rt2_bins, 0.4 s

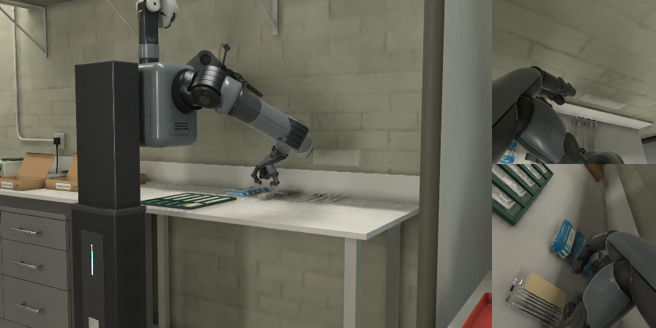R 611 -33 55, 20 7 -98, 5 100 8, 22, tips 18 20 107, 26 73 109, 6 44 75, -13 40 67. L 591 22 418, 7 -86 -51, -90 -28 35, 96, tips 17 13 122, 29 -106 123, 6 -107 125, -18 -107 121. Base. Camera -1078 -1301 308, 77 63 -8, 63 -78 0

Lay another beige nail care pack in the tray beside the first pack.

0 123 126 113 118 158 128 197 128 128 128 128 128 128 128 128 128 128 128 128 128 128 128 128 128 128 0 128 128 128 128 128 128 128 128 128 128 128 128 128 128 128
